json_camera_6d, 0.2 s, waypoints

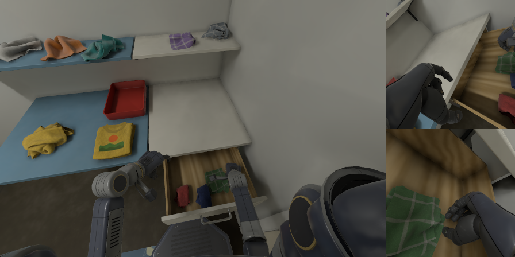R 199 265 822, 10 64 76, 12 -77 63, 18, tips 15 32 125, 21 63 126, 3 66 125, -13 67 122, -29 70 110. L -132 166 610, 9 48 87, -49 78 -38, 42, tips 12 -8 125, 21 -88 125, 6 -44 68, -10 -41 61, -21 -40 55. Base. Head -10 52. Camera 1426, -1 -62 -79
{"right": {"position": [0.199, 0.265, 0.822], "rotation": [-0.988, -0.030, 0.152, 0.120, -0.768, 0.629], "gripper": 0.018, "thumb": [0.015, 0.032, 0.125], "index": [0.021, 0.063, 0.126], "middle": [0.003, 0.066, 0.125], "ring": [-0.013, 0.067, 0.122], "little": [-0.029, 0.070, 0.110]}, "left": {"position": [-0.132, 0.166, 0.610], "rotation": [0.868, 0.390, -0.308, -0.488, 0.784, -0.384], "gripper": 0.042, "thumb": [0.012, -0.008, 0.125], "index": [0.021, -0.088, 0.125], "middle": [0.006, -0.044, 0.068], "ring": [-0.010, -0.041, 0.061], "little": [-0.021, -0.040, 0.055]}, "base": [0.000, 0.000, 0.000], "head": [-0.174, 0.906]}

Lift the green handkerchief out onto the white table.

{"right": {"position": [0.197, 0.260, 0.818], "rotation": [-0.994, 0.078, 0.077, -0.010, -0.767, 0.641], "gripper": 0.036, "thumb": [0.015, 0.022, 0.124], "index": [0.021, 0.073, 0.126], "middle": [0.004, 0.073, 0.125], "ring": [-0.012, 0.074, 0.121], "little": [-0.028, 0.076, 0.109]}, "left": {"position": [-0.131, 0.166, 0.610], "rotation": [0.868, 0.391, -0.307, -0.489, 0.784, -0.382], "gripper": 0.041, "thumb": [0.012, -0.009, 0.124], "index": [0.021, -0.088, 0.125], "middle": [0.006, -0.044, 0.068], "ring": [-0.010, -0.041, 0.061], "little": [-0.021, -0.040, 0.055]}, "base": [0.001, 0.000, 0.000], "head": [-0.174, 0.906]}
